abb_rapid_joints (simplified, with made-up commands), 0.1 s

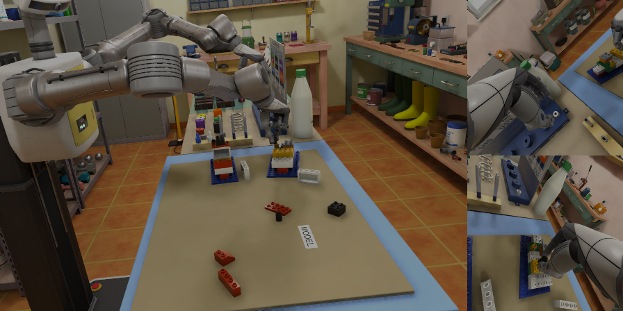R joints 92 49 -95 100 78 -36 32, 709 -48 113, 0 0 -100, 68 74 0, 2, tips 16 38 134, 18 65 135, 7 48 67, -11 47 60. L joints 97 77 -92 115 74 -52 55, 684 272 228, 0 0 -100, -98 21 0, 44, tips 14 -21 134, 26 -81 135, 7 -81 135, -11 -44 71. Torso joints 678. Base. Camera 575 -1170 520, 0 93 -37, 99 -4 -9
T_ROB_R: MoveAbsJ [91.8,49.0,-94.6,100.3,77.9,-36.4,31.8], v10, fine, tool0;
T_ROB_R: g_MoveTo 2.4;
T_ROB_R: Set_thumb [16.5,37.9,133.8];
T_ROB_R: Set_index [17.5,64.6,134.6];
T_ROB_R: Set_middle [6.9,48.4,67.4];
T_ROB_R: Set_ring [-10.7,46.9,60.4];
T_ROB_L: MoveAbsJ [96.5,77.0,-92.2,114.6,73.8,-52.5,55.2], v10, fine, tool0;
T_ROB_L: g_MoveTo 44.1;
T_ROB_L: Set_thumb [13.7,-20.6,133.8];
T_ROB_L: Set_index [25.6,-80.9,135.1];
T_ROB_L: Set_middle [6.8,-80.9,134.8];
T_ROB_L: Set_ring [-10.6,-43.8,71.2];
Set_torso [677.6];
Set_base [0.0,0.0,0.0];

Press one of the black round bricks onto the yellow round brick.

T_ROB_R: MoveAbsJ [92.5,43.7,-94.5,96.7,75.9,-36.8,35.3], v300, fine, tool0;
T_ROB_R: g_MoveTo 0.0;
T_ROB_R: Set_thumb [17.5,49.6,129.5];
T_ROB_R: Set_index [19.1,54.1,131.1];
T_ROB_R: Set_middle [6.9,48.4,67.8];
T_ROB_R: Set_ring [-10.7,46.2,60.5];
T_ROB_L: g_MoveTo 43.9;
T_ROB_L: Set_thumb [13.4,-20.0,133.8];
T_ROB_L: Set_index [25.8,-81.5,135.2];
T_ROB_L: Set_ring [-10.7,-44.1,70.5];
Set_base [-0.1,-0.2,0.0];
